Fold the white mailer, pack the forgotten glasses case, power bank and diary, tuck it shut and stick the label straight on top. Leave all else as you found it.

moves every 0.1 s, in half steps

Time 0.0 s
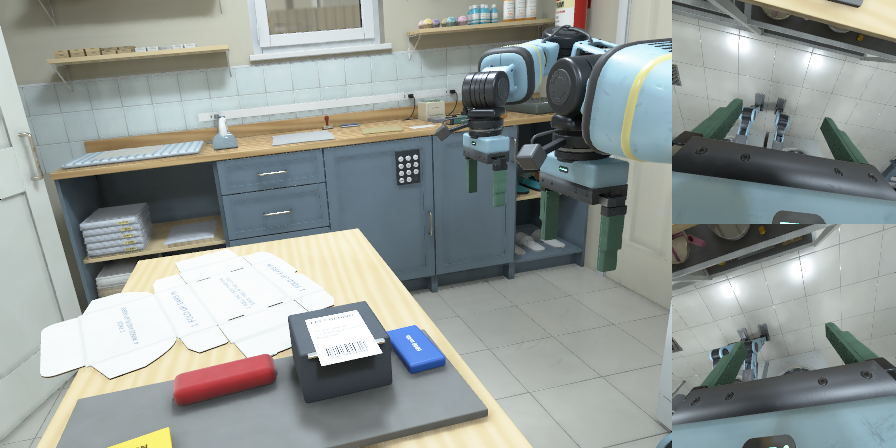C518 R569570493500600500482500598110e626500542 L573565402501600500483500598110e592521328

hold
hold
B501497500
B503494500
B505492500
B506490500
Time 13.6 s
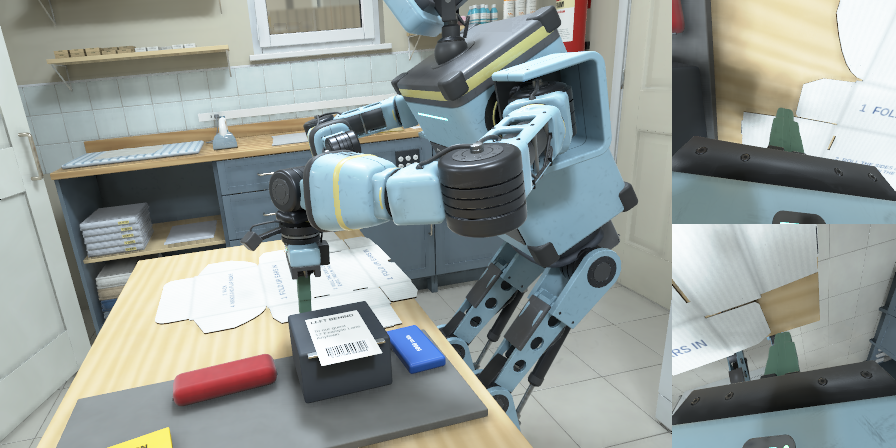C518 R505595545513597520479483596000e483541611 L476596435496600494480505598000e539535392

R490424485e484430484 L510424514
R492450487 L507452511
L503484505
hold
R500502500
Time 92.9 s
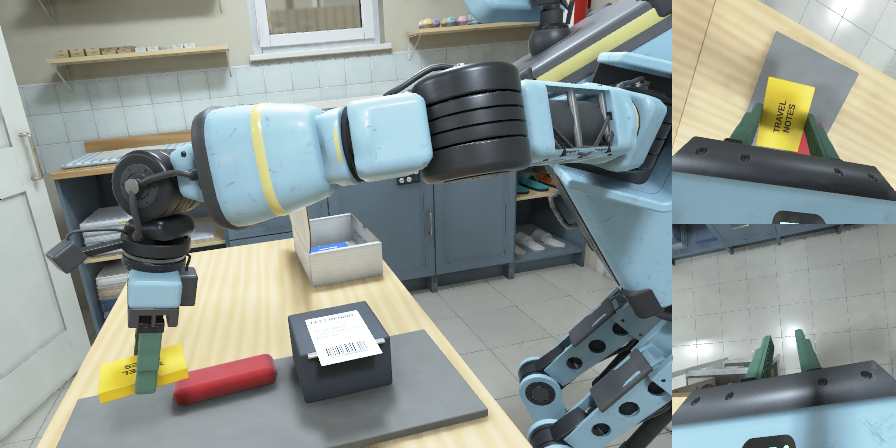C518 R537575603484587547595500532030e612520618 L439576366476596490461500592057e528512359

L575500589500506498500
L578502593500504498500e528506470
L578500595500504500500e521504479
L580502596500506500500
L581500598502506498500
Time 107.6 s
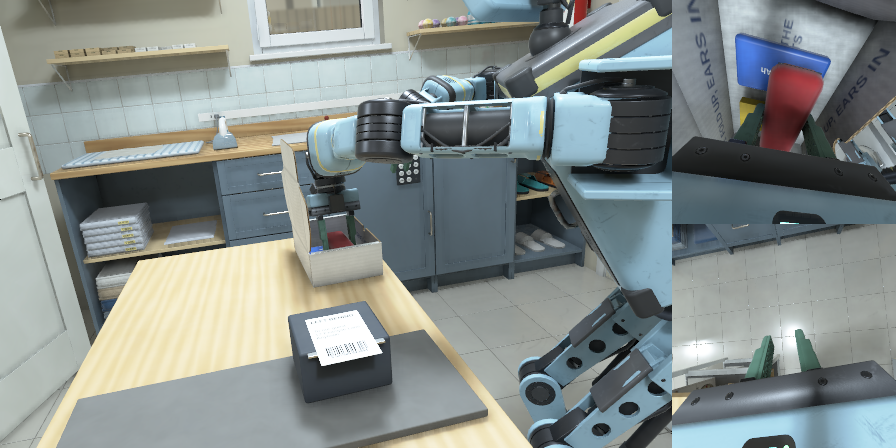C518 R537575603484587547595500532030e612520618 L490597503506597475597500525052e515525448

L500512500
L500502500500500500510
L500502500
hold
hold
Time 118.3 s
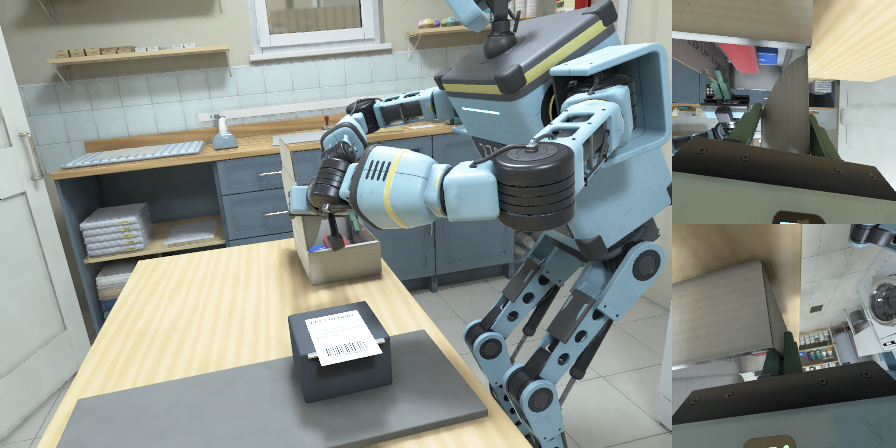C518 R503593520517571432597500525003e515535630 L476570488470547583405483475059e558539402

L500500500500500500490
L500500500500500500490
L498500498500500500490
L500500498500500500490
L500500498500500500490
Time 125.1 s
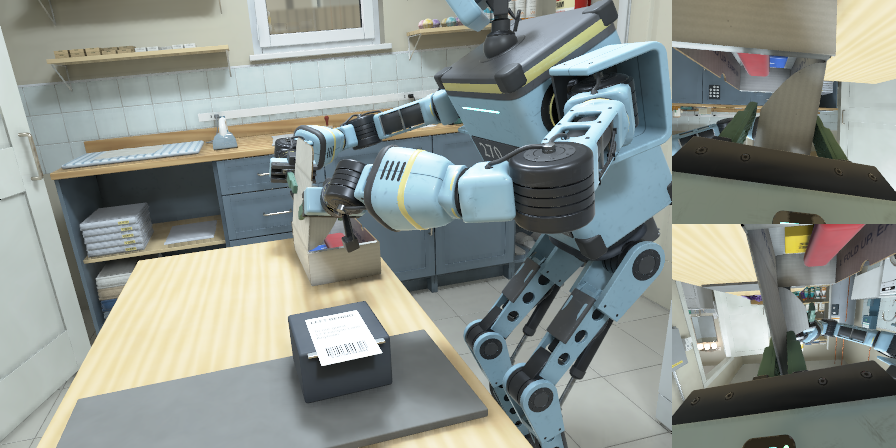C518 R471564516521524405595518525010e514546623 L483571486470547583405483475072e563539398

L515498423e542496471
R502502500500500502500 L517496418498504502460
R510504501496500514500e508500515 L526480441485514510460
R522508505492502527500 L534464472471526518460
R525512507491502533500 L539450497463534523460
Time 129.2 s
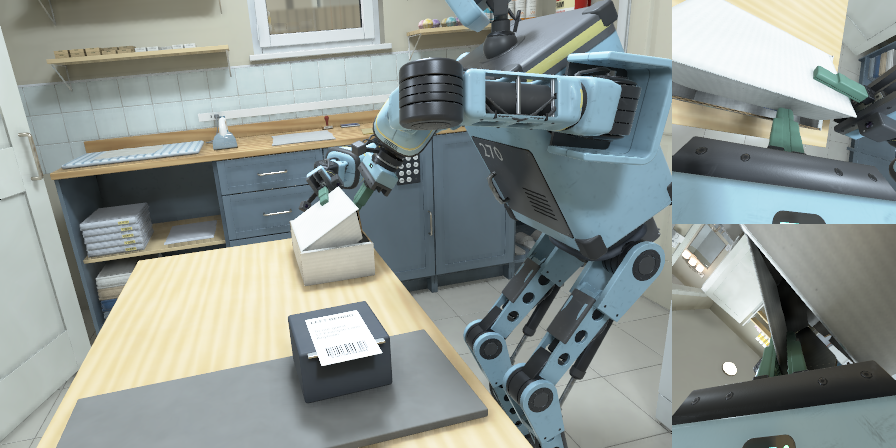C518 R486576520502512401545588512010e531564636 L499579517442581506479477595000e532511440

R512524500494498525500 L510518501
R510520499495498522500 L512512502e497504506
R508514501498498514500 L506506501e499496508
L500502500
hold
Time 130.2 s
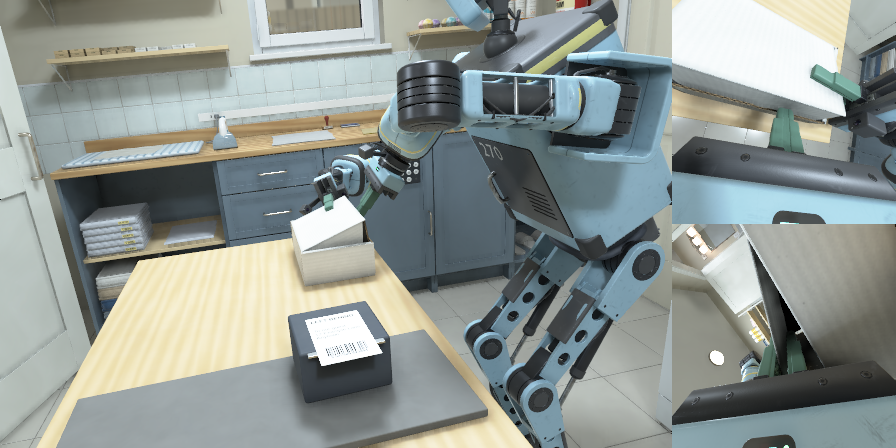C518 R487579520501509400531595509010e534568636 L503580517442581506479478595000e532512441

R502502500 L505464493498502486500
L480460483499504478500
L465460479500506474500
L458466480501506476500
L454480484500504486500
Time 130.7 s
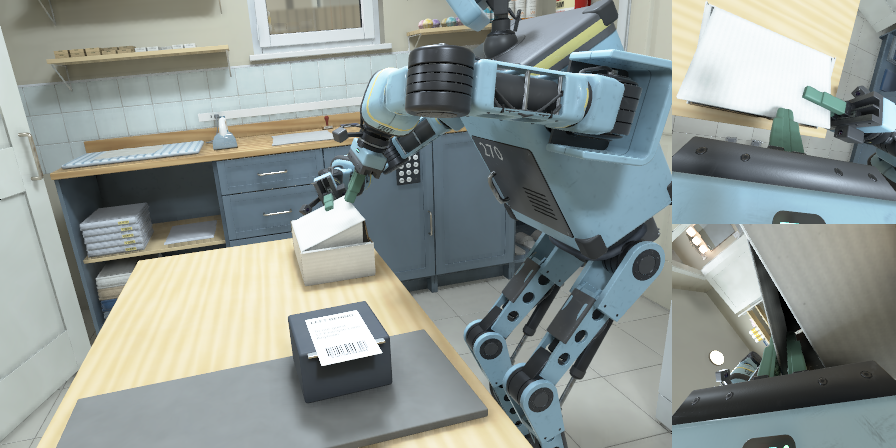C518 R487579520502509400531595509010e534568635 L496570513459591508479482596000e535506435

R502502500500500500530 L457500488e500502498
R500500500 L475514494e497504506
R498496500 L496522499
R496490497 L506516501
R498494502
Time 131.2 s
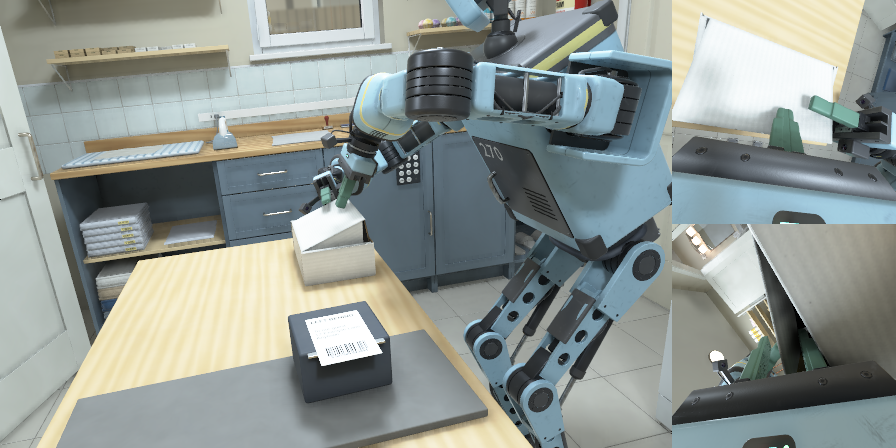C518 R487578520502510400531595510040e534568636 L492573512459591507479483596000e535508435

R493494521
R488494545 L502502500500500498500
R486496557
R486496557
R486496557
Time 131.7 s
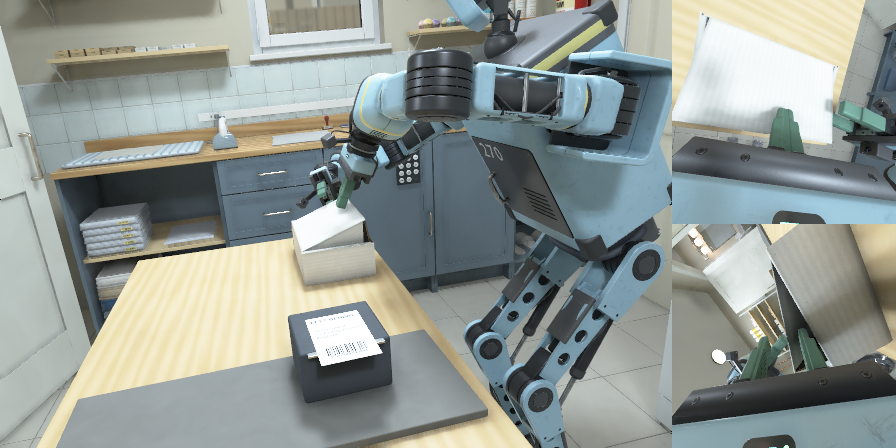C518 R484577532501509400531595509040e537566641 L492574512460591508479483596000e535508435

R488496557
R490490555e513478526
R492484555 L500502500
R492482555 L502508500
R495484552 L506516501
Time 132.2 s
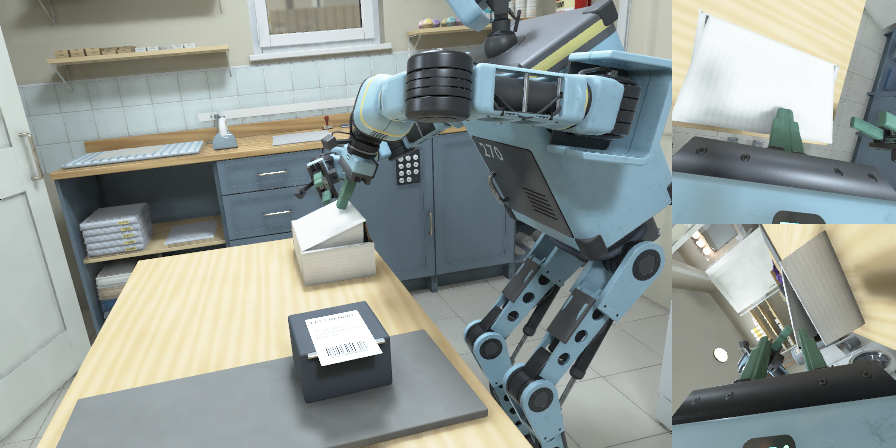C518 R482574548501509400531595509040e542561648 L493575512460591508479483596000e535508435

R495488534 L508524503
L508528503
L506530501
L506528501
L504524501
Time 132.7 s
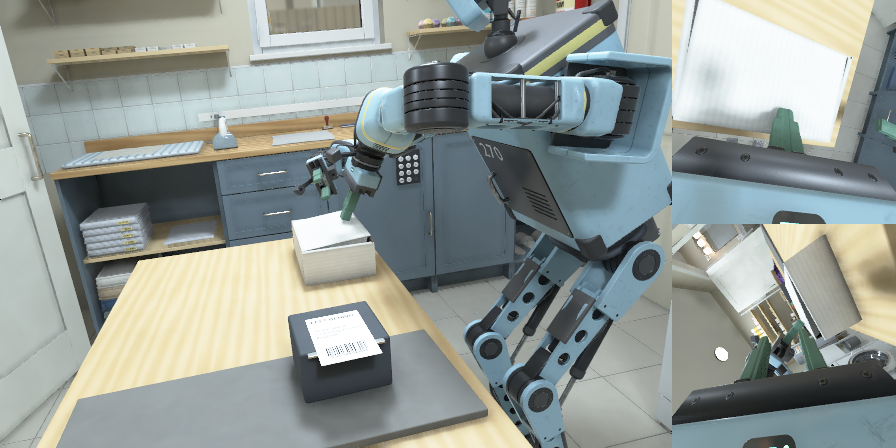C518 R481573551501509400531595509040e543559650 L494582512460591507479483596000e534512436

L502520500
L502516500
L502514500
hold
hold
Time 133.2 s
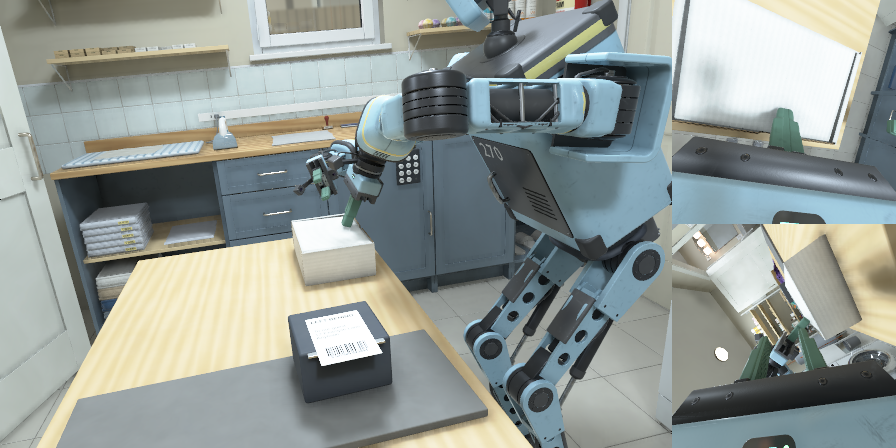C518 R481573551501509400531595509040e543559650 L495585512460591507479483596000e533515436

hold
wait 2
R481500504513510492460 L499470496e504476499
R462498509525520483500 L498444484496504501526
R458494510529526482500 L495452447485514504500
R458500510531526482500 L492478408477524507500
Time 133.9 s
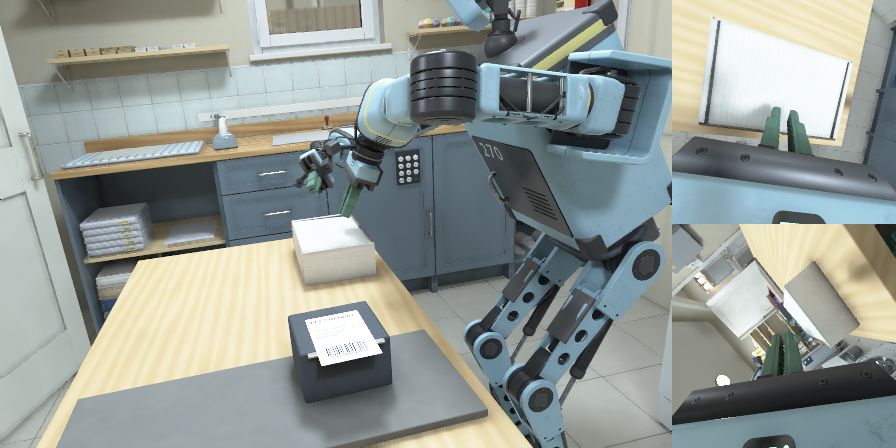C518 R474573552489527404544588520000e541553652 L494577505459591504486490598019e536509432

R458498510531526482500e489472505 L486492383471530508500e542474429
R458498512531526480500e478448501 L483496377469534508500e550474430
R460498513531526480500 L476492380467534508500
R457496516531526480500 L472492379467534508500
R460500515531526480500 L470492377465534507500e553490441
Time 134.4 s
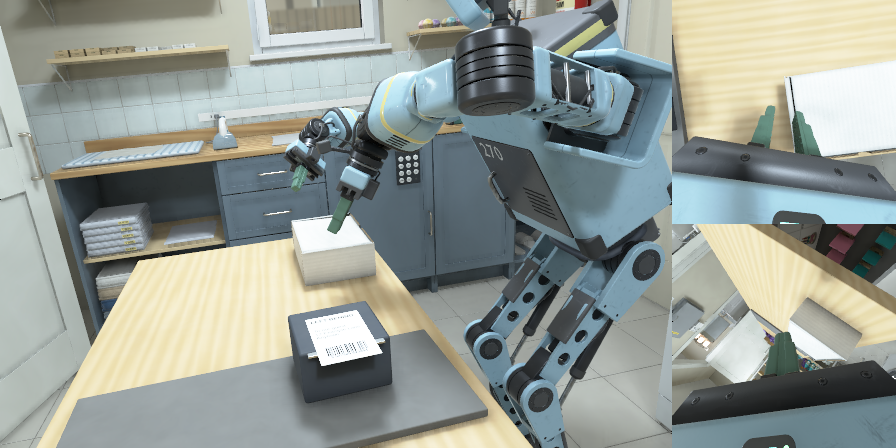C518 R463572556476556421564571530000e535540652 L488575472452587492517519597026e548504413

R460498515531528480500 L472488377467534508500e556490445
R459498517531528480500 L476486378467536508500e562492444
R461496517531526480500 L480484378464536509500e564494448
R462494515531526482500 L484482379462536509500
R463496517531526480500 L488480379462538509500e577522442
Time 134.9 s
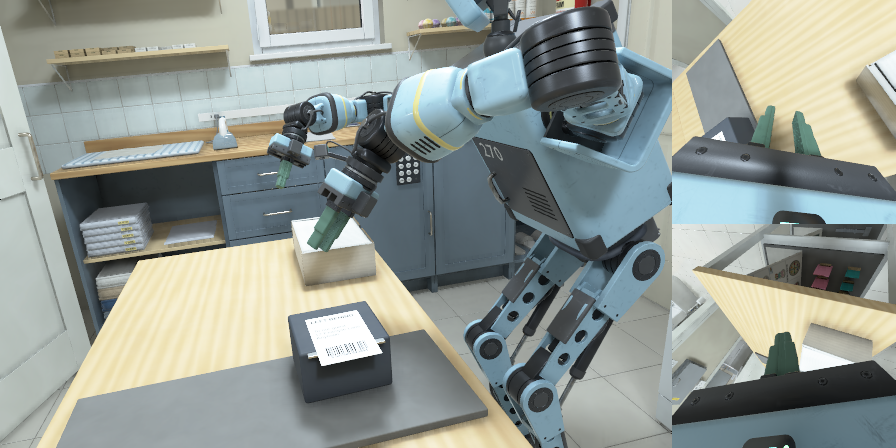C518 R452571561471580447582549529000e525532644 L483571439441579483545549575026e565502398

R463496517529526480500 L488480379462540509500e578530446
R464496515531526482500 L486478379462540511500e579534452
R466496515531526482500 L483476385460540511500e570534463
R468494516529524482500 L481476388460540511500
R478496511518516488500 L478476392460540511500e556526477
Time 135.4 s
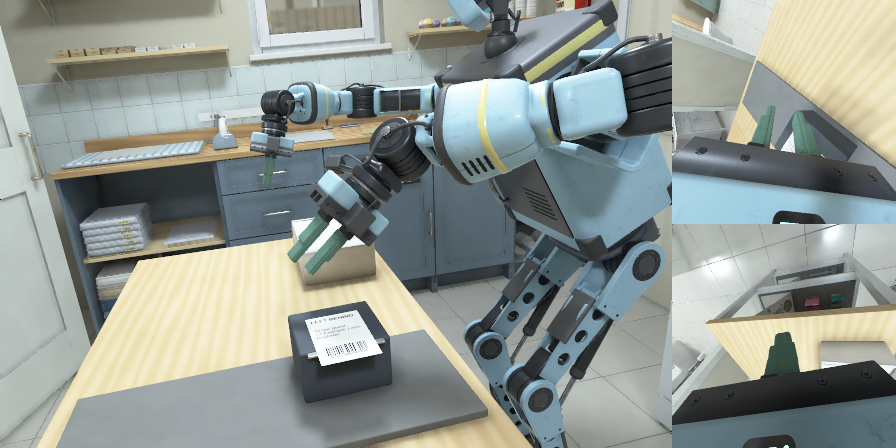C518 R443569565478595477595527519000e514525630 L478565407427566482560574532026e585511386

L479478400462538509500e545522484
L488486440475524505500
L497492479
hold
hold
hold
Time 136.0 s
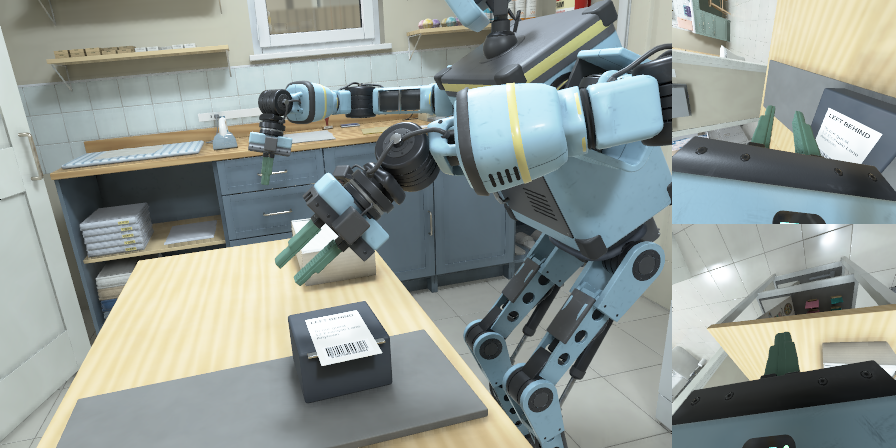C518 R443570565478595478595526518000e513524628 L476562396423562484561579512026e591513384

hold
L499500504
L499502504
hold
hold
hold
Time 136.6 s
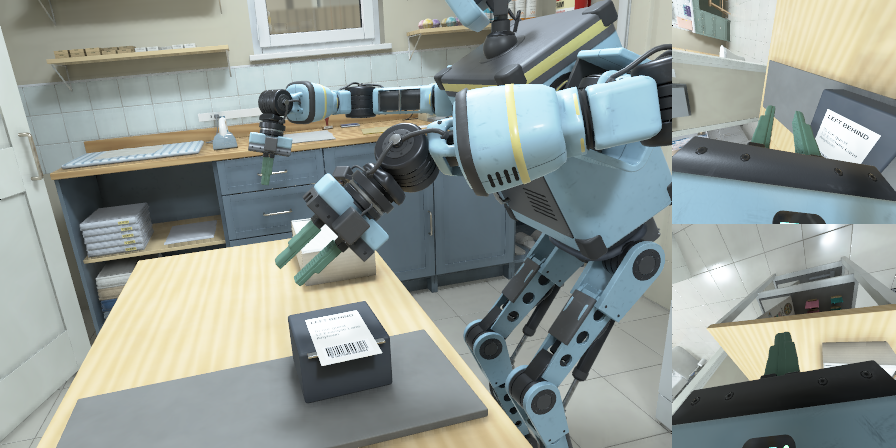C518 R443570565478595478595526518000e513524628 L476563396423562484561579512026e591513384

B497502500
B490508500
B480516500
B470523500
B463528500
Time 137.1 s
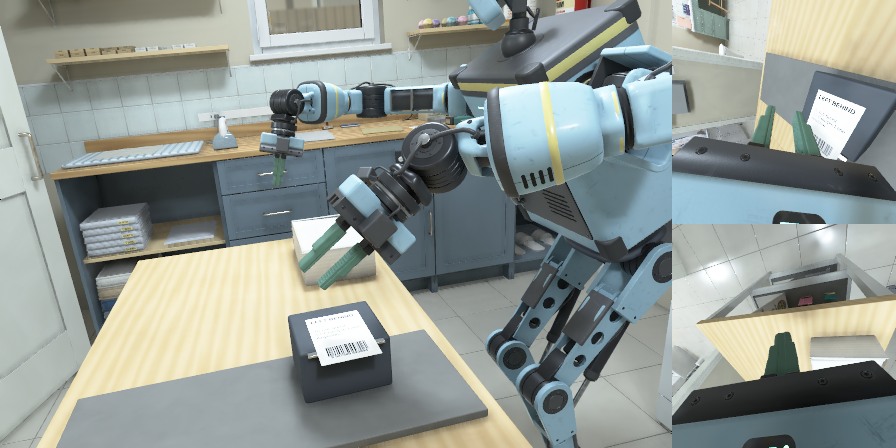C518 R453570560478595478595526518000e522524623 L487563391423562484561579512026e600513380

B459531500
B460531500
B465527500
B472521500
B481514499
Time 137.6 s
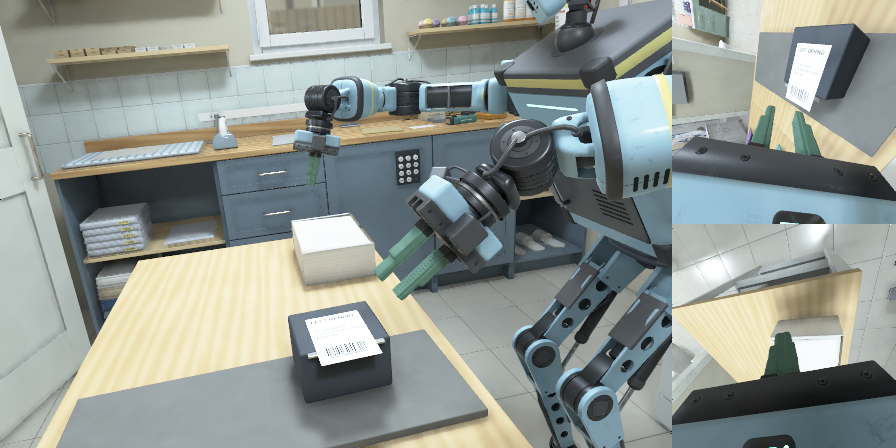C518 R476569549478595478595526518000e544524612 L509563380423562484560579512026e622513369

B492506499
hold
hold
hold
hold
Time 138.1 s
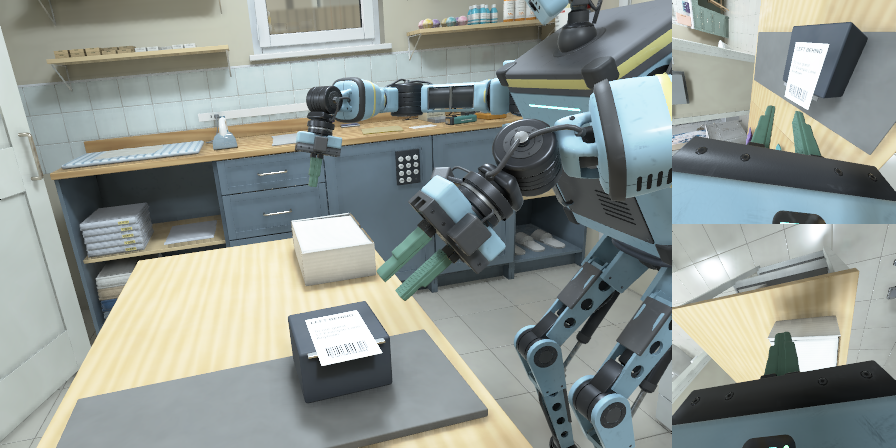C518 R476570549478595478595526518000e547524612 L509563380423562484561579512026e624513368

hold
hold
L498500500
hold
hold
L500520500498500514500
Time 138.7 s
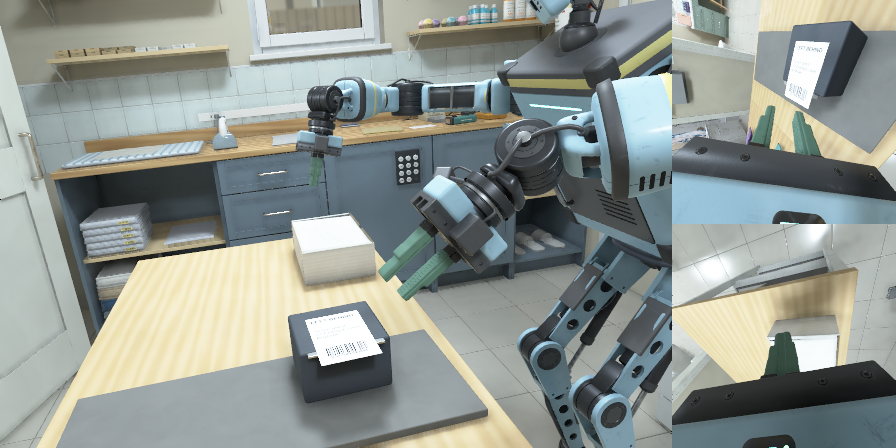C518 R476570549478595478595526518000e547524612 L509563380423562484561579512026e624513368

Re500498500 L502540500494498527500e519554491
L504548499493498533500e523568491
L505542497493500533500e521564495
L504542499493500533500e516564498
L502540500493500533500e508562503
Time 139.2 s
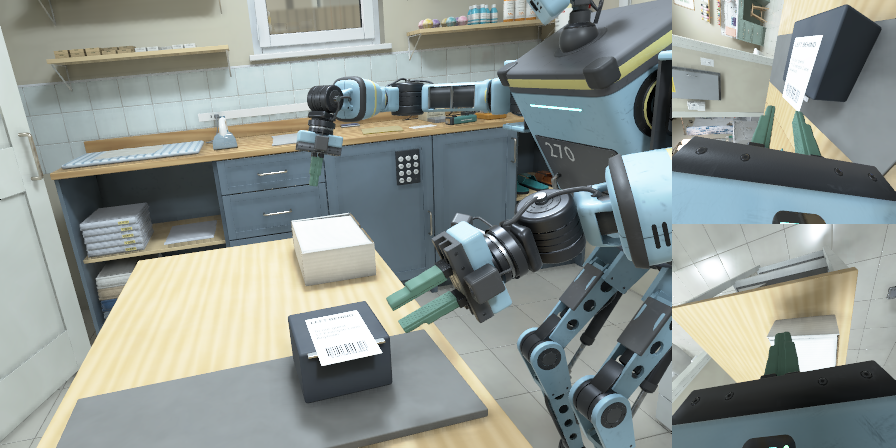C518 R476569549478595478595526518000e547524612 L510573380409537480536593508026e629529366

L502546498493498533500e503564506
L494538499494500529500e497560510
L482530498495500524500
L471520492496500516500
L461510493499500508500
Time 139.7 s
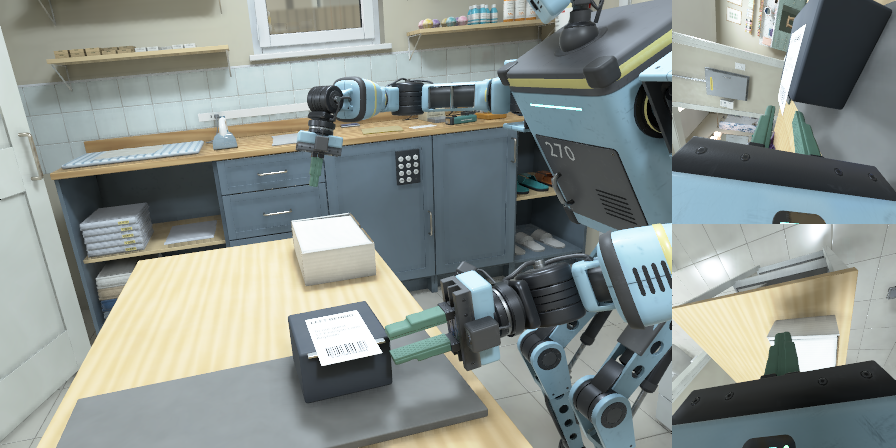C518 R476570549478595478595526518000e547524612 L507582379403513479513599503026e626543369

L461506493
L467502493
L478500495
hold
L500500498500500500474
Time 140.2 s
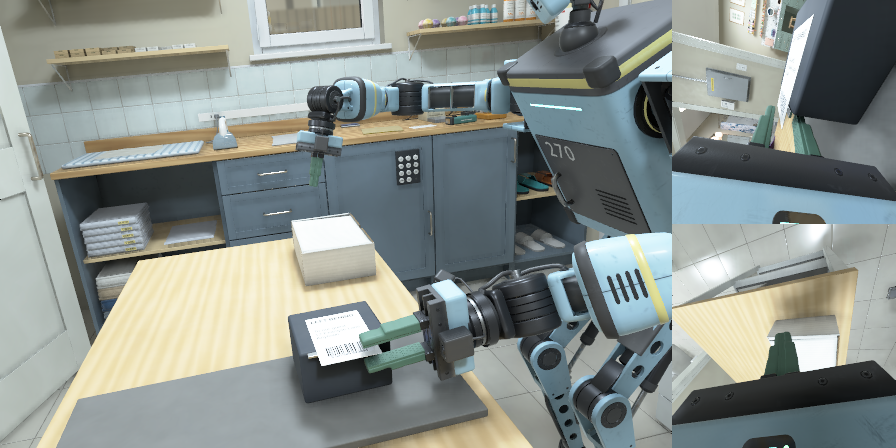C518 R476570549478595478595526518000e547524612 L499583377403512479512599503026e621545371

hold
L500500500
hold
hold
hold
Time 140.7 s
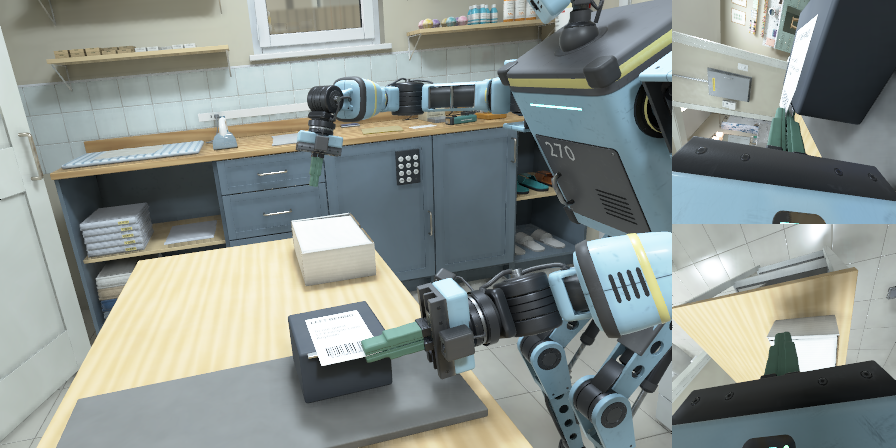C518 R476570549478595478595526518000e547524612 L500582377403512479511599503000e621545371

L501494496
L503476494
L503448490498500500500
L504432488
L503426492
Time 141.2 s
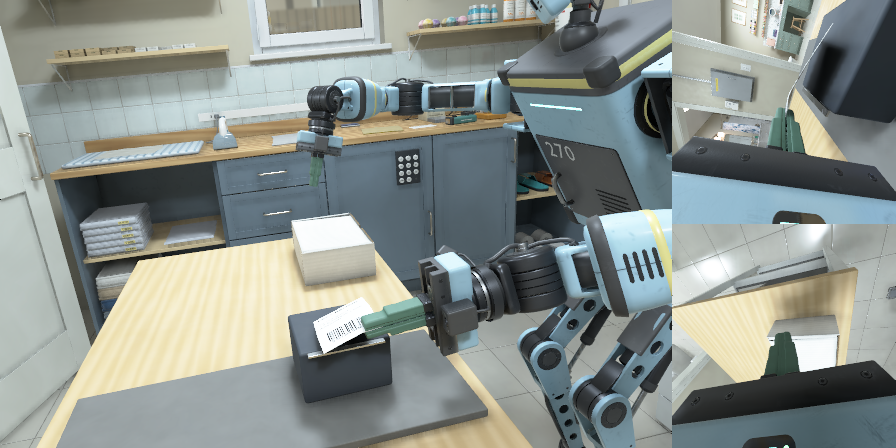C518 R476569549478595478595526518000e547524612 L500571375403512479512599503000e623541369

L502432502
L499454536498500500500
L494480574496502501500e475494505
L490496600496502501500e458506512
L489502612496502501500e451514518
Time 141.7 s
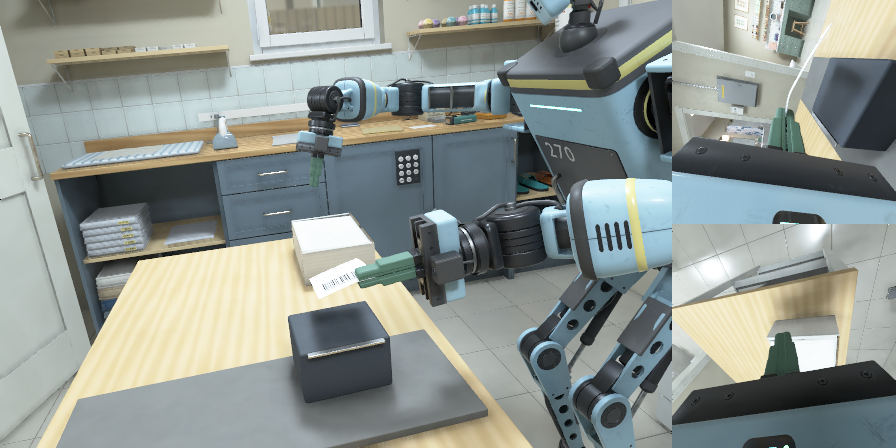C518 R476570549478595478595526518000e547524612 L499563392403511479511599500000e620537369

L488506615496502501500e442520524
L486508615496502501500e433520531
L485508613496502501500
L484506615496502501500
L484508615496502501500
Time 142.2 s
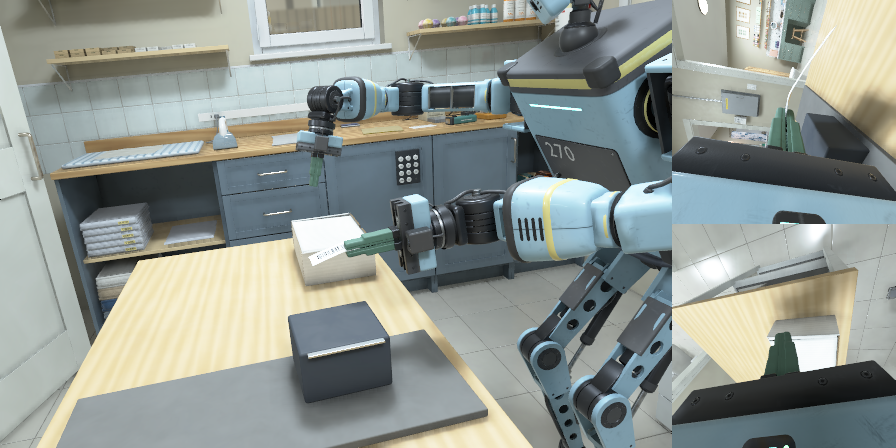C518 R476570549478595478595526518000e547524612 L495565423402509481510599496000e603543378

L487506613496502501500e430524555
L493508612496502501500e431520559
L499506613496500501500e435522564
L501508613496502501500e440524571
L498508615496502501500e443524577
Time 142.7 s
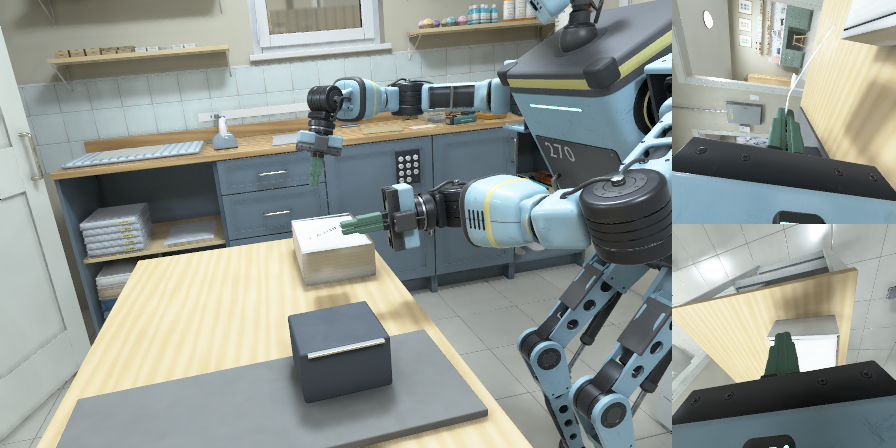C518 R476569549478595478595526518000e547524612 L494567454402507482509599491000e585550395

L496506615496502501500e444522583
L494508614496502501500e447520590
L492506614496502501500e455518593
L491506614496502501500e460516600
L491508614496502501500e466512600
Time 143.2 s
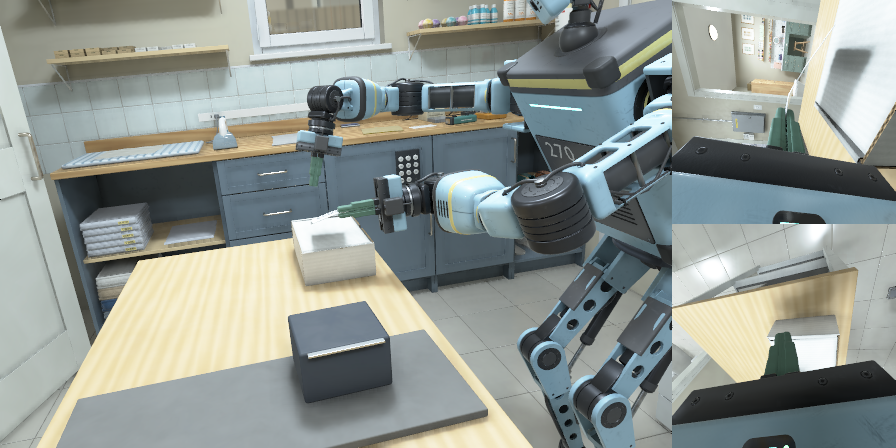C518 R476569549478595478595526518000e547524612 L492569485402505483507599487000e572555419

L493508608496502501500e475510597
L497504566
hold
hold
hold
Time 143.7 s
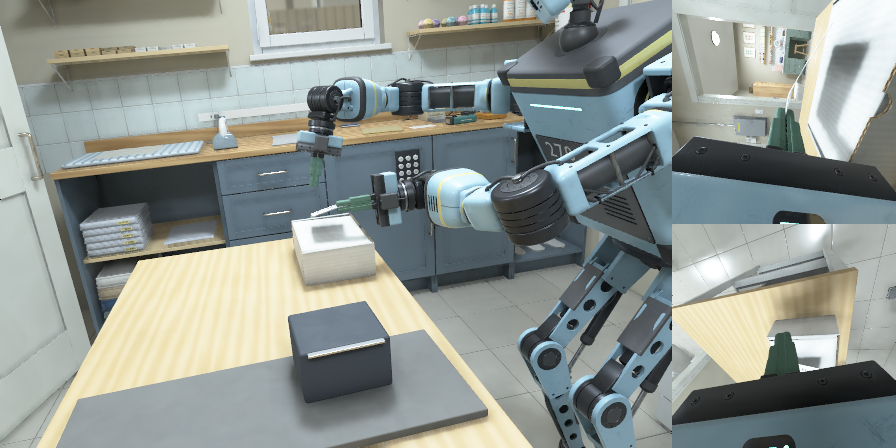C518 R476570549478595478595526518000e547524612 L491570496401504484506599486000e569557433

hold
hold
hold
hold
hold
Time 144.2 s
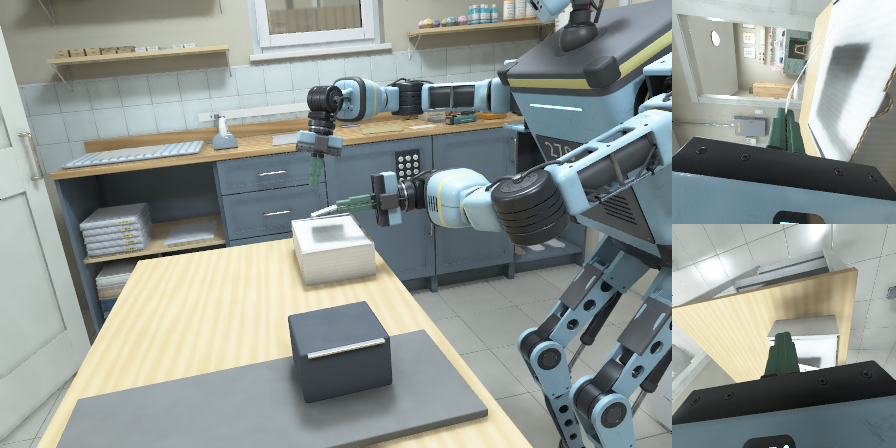C518 R476570549478595478595526518000e547524612 L491569496401504484506599486000e569557433

R508508471 L500516498
R516518442500498500500 L501534494
R518522430 L501538492
R515520431500498500500 L499532496
R514522439 L500528500
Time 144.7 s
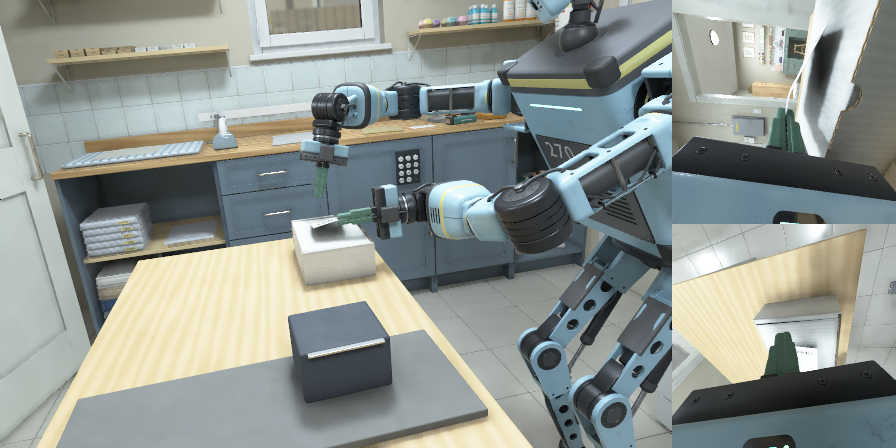C518 R480574534478595478595526519000e544525605 L491577495401504484506599485000e570560433

R513524447 L502524500
R512524453 L500514500
R510524455 L500504500
R508522459
R507522461
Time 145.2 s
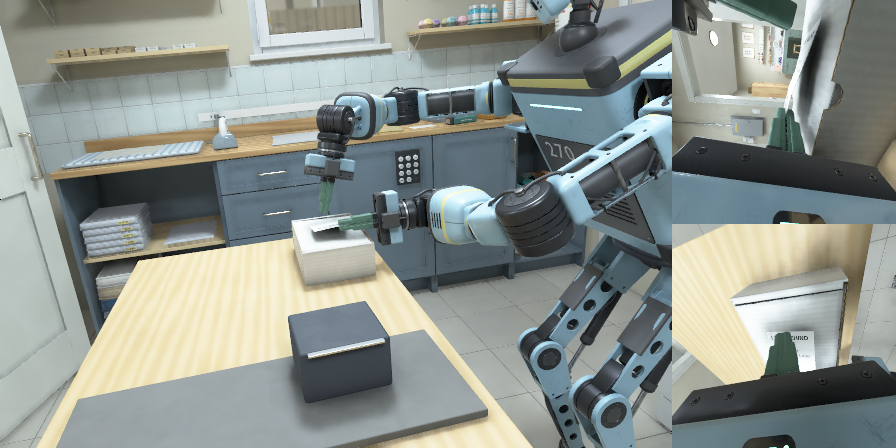C518 R483580521478595478595526519000e541528597 L492580495401504484506599485000e571562433

R506520475
R501518490
R500516498
R500516498
R501514496
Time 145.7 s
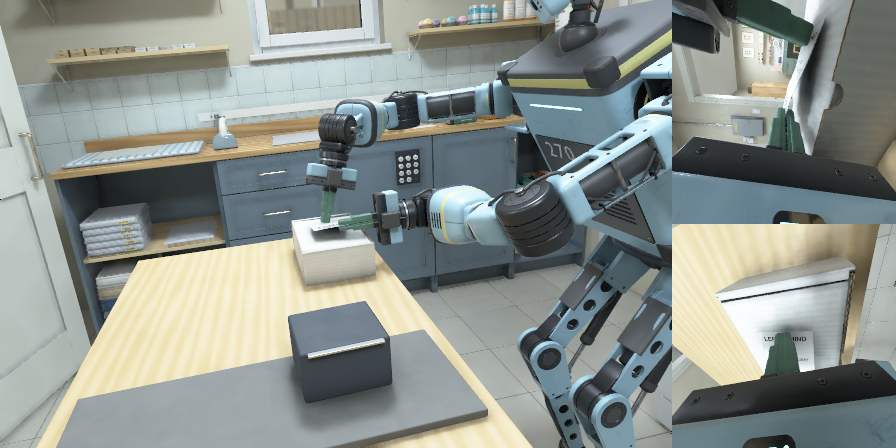C518 R483585519478595477595526519000e540531594 L492580495401504484506599485000e571562433

R501514496
hold
R500508500
hold
hold
L500500500500500500512
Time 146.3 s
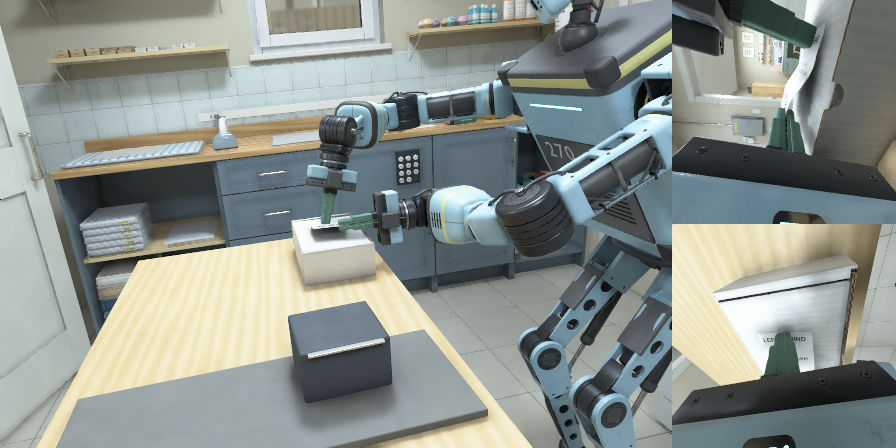C518 R483586518478595477594527519000e540531594 L492580495401504484506599485000e571562433

L498500502
hold
L498500498
L502498484
L506496471e502490468
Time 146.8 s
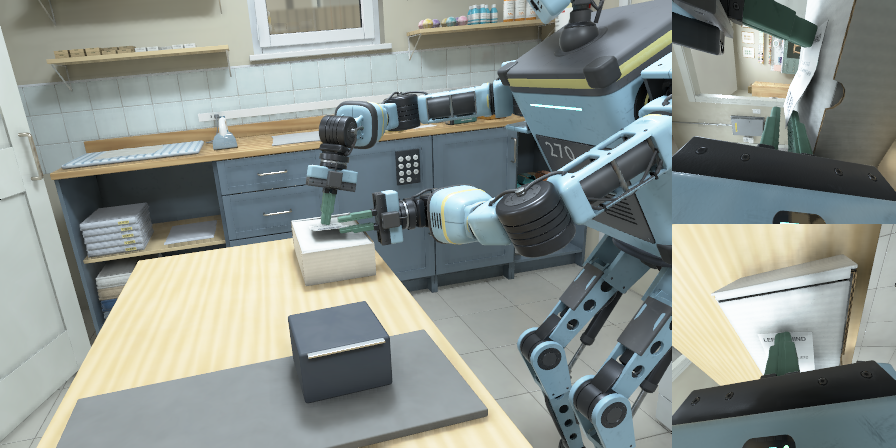C518 R483586518478595477594527519000e540531594 L492579494401504484506599485012e571562432

L508496457502500500500e506490456
L509500449506500501500e513496447
L510502443510500501500e517500446
L510504439512500502500e522500442
L511504437512500502500e526500443
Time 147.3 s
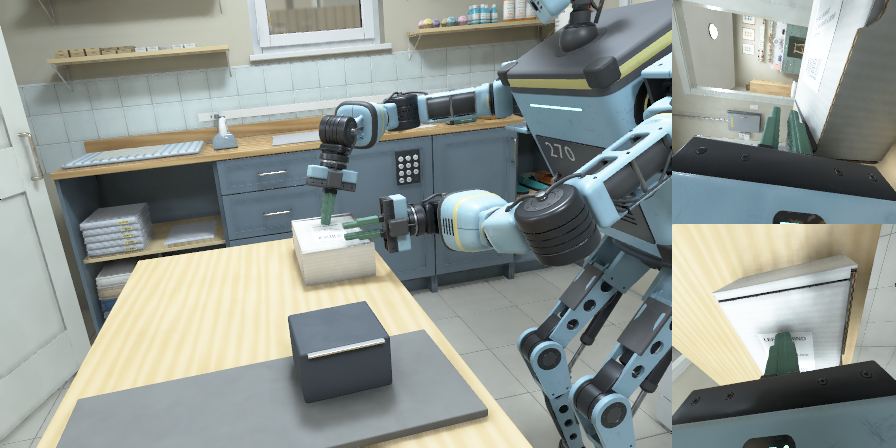C518 R483586518478595477594527519000e540531594 L495579480401504484505600492012e575560419

L510504441512500504500e525500447
L505506462508500503500
L502512486506500501540
L498514500506500501540
L498514502504500501538
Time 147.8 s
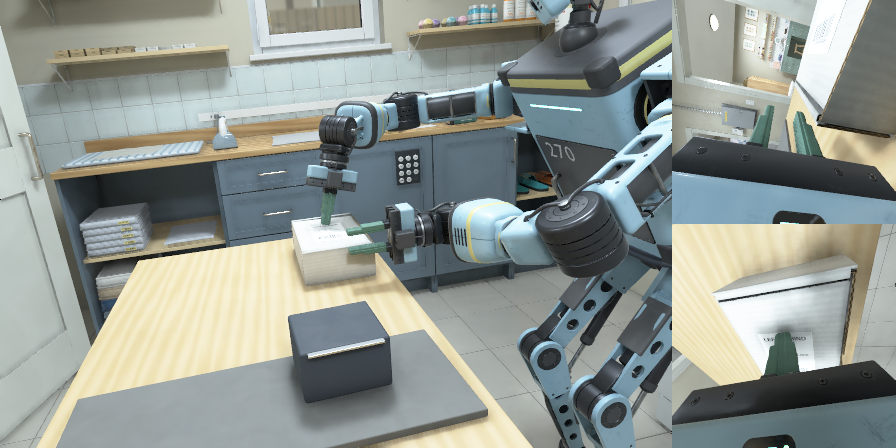C518 R483586518478595477594527519000e540531594 L496581472401504485504600500036e579562411

hold
hold
L497502510
L496502518
L496500514
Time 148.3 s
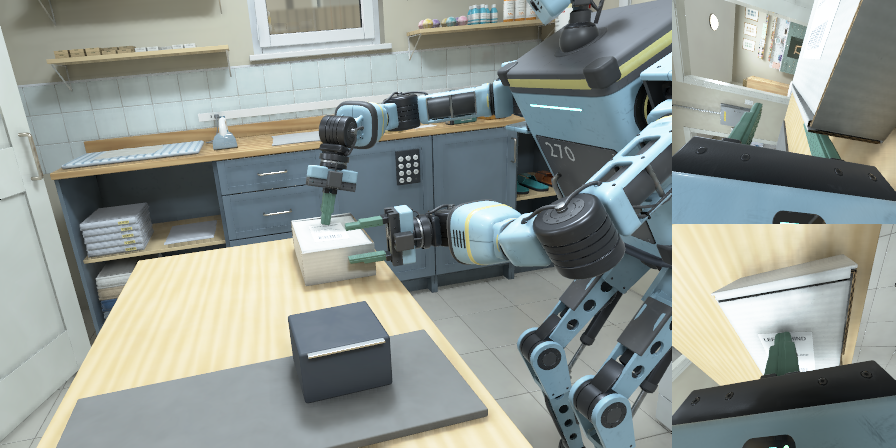C518 R483586518478595477594527519000e540531594 L496583474401504485504600500059e578563414

hold
L500500500
hold
R500508498
R504508486
R508508471
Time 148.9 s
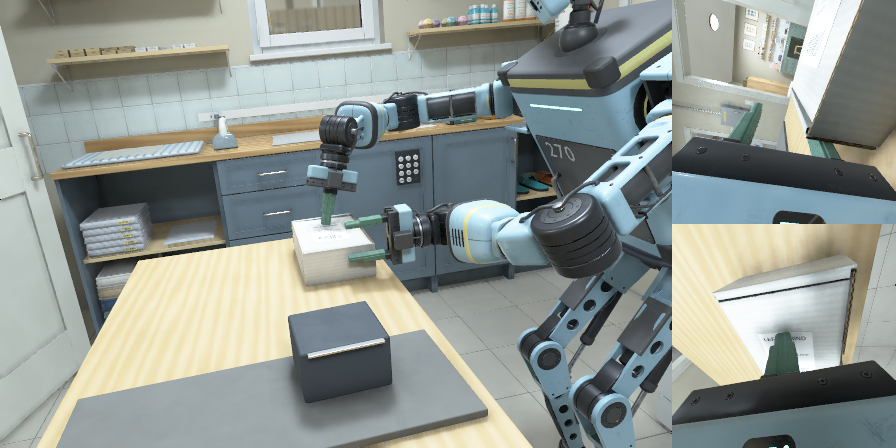C518 R483586517478595478594527519000e540531593 L496582475401503485504600500059e578563414

R509508461
R510508455500498498500
R510508459
R510508457
R510508457
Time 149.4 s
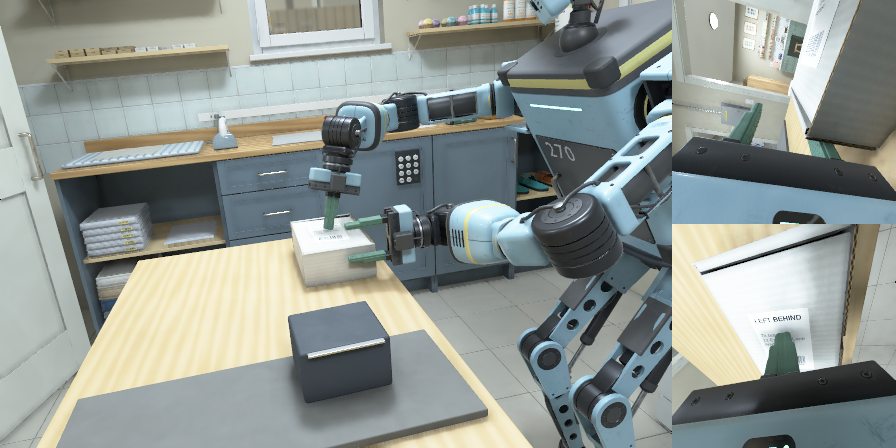C518 R485586508478595479595526520000e538531586 L496582474401504484504600500059e578563414

R510506457
R510506459
R510506459
R510506459
R507508463
